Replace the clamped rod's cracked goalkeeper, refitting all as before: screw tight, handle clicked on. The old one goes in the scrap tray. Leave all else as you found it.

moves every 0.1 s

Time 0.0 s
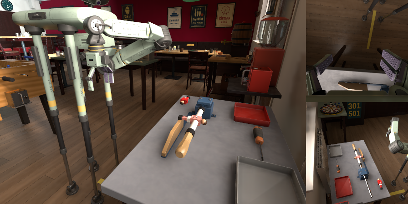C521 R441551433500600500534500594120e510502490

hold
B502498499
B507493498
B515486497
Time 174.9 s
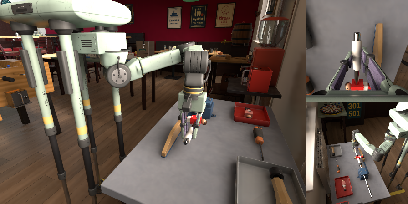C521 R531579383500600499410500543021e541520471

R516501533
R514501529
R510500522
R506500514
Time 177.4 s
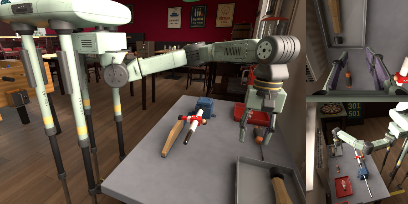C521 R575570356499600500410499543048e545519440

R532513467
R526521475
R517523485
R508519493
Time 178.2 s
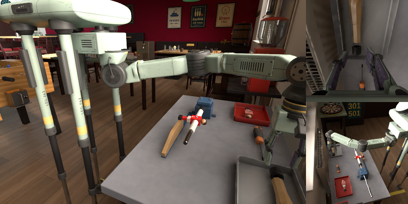C521 R586579345500600500410499544048e544525424

R500505500
R500512500499499500500
R501519500
R501522500
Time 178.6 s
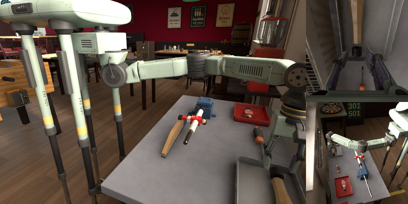C521 R586584345500600500410500543048e545527425

R500520499
R500515500500499499460
R500509500500499499460
R500504500500500500460
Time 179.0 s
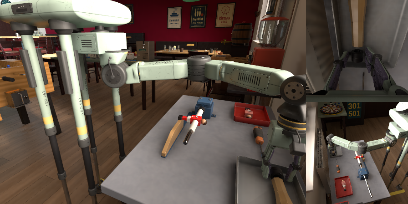C521 R586591345500600500410501543042e545531426

R500502500500500500460
R500501500500500500466
hold
hold
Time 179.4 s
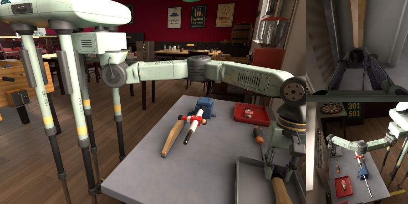C521 R586591345500600500410500543030e545531426

R500493500
R499485500
R494477501
R486475503
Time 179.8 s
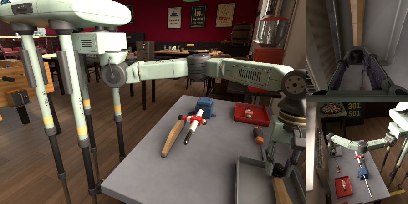C521 R585586345500600499410500543030e545528426

R471479505
R459486507
R451494509
R449498509
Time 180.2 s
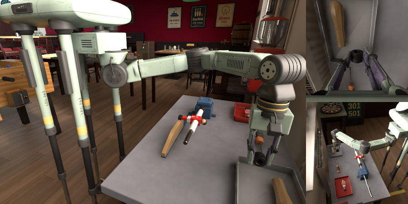C521 R570579348501600499410501543030e546523435

R447500509e501500519
R448500509
R447501509
R448501510
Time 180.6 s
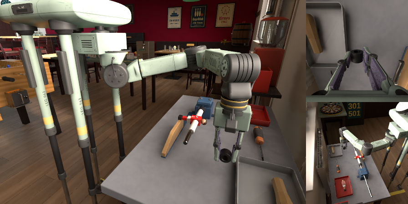C521 R547579352501600499410501543030e546522442

R450501510
R453501511
R460501513
R469502515
